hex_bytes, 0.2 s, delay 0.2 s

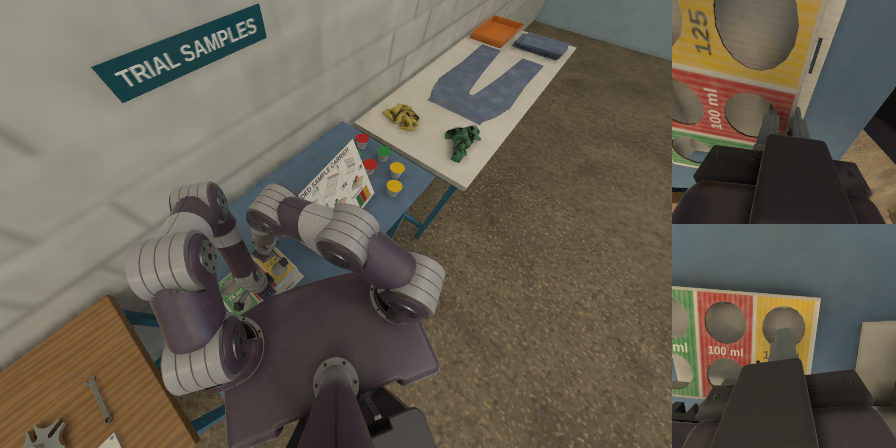R -278 853 325, -24 96 13, 47 0 88, 0. L -256 878 177, 4 100 -4, 74 -6 -67, 18. Base. Camera 919, 0 88 48, 100 0 0

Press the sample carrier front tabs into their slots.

7FC8048AE8057F480EFFF800800800800800800FFF800800800
